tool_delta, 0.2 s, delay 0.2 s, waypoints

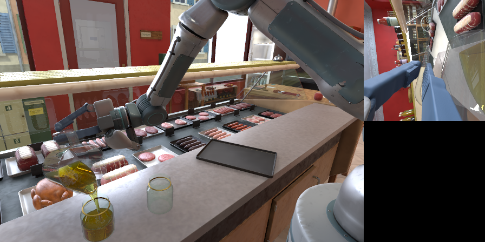R -309 226 509, -90 18 -39, 29 93 -23, 9. Camera 473, 1 33 94, 100 -2 0

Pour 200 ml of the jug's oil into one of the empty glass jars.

R507502504497499506491
